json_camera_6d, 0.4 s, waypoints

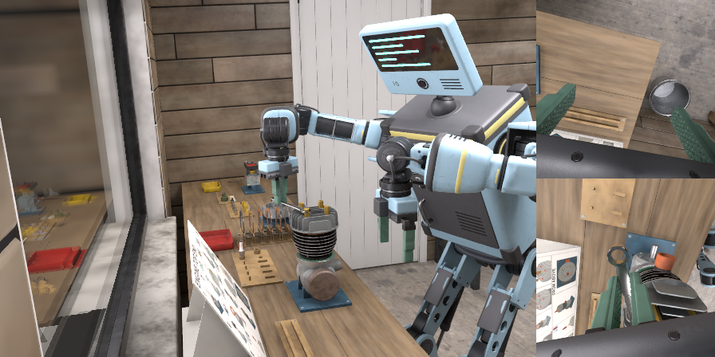R 37 61 1452, 6 97 23, 82 -18 54, 12. L 282 150 1089, 5 97 24, 19 22 -96, 110. Base. Camera 672, -6 -97 -23
{"right": {"position": [0.037, 0.061, 1.452], "rotation": [-0.571, -0.156, 0.806, 0.818, -0.184, 0.545], "gripper": 0.012}, "left": {"position": [0.282, 0.150, 1.089], "rotation": [0.980, -0.097, 0.172, 0.189, 0.224, -0.956], "gripper": 0.110}, "base": [0.000, 0.000, 0.000]}

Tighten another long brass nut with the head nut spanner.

{"right": {"position": [0.028, 0.061, 1.459], "rotation": [-0.590, -0.154, 0.792, 0.805, -0.184, 0.564], "gripper": 0.000}, "left": {"position": [0.283, 0.150, 1.089], "rotation": [0.980, -0.096, 0.172, 0.189, 0.224, -0.956], "gripper": 0.110}, "base": [0.000, 0.000, 0.001]}
